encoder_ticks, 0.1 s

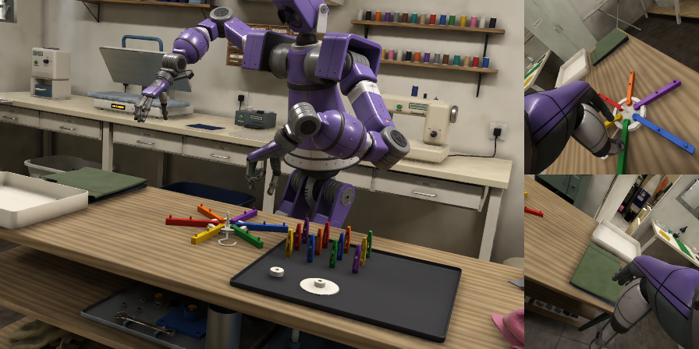R joints 21 116 -35 121 98 -17 3, 371 -389 222, 0 0 -100, 95 30 0, 96, tips 15 -12 123, 21 106 124, 4 106 125, -13 107 122. L joints 24 48 -2 107 76 -82 -45, 407 277 135, 2 2 -100, -47 88 1, 21, tips 15 -22 125, 16 -72 126, 6 -43 74, -10 -40 66. Torso joints 507. Base. Camera 1321 1367 489, -63 -75 -22, -78 62 9
2285,3363,1651,3425,3165,1854,2082,96,15,-12,123,21,106,124,4,106,125,-13,107,122,2318,2594,2020,3269,2917,1120,1533,21,15,-22,125,16,-72,126,6,-43,74,-10,-40,66,507,0,0,2048

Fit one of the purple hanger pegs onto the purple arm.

2284,3363,1651,3425,3164,1854,2083,96,15,-12,123,21,106,124,4,106,125,-13,107,122,2349,2616,2006,3197,3015,1044,1340,20,15,-22,124,15,-72,126,6,-43,74,-10,-40,67,507,0,0,2048
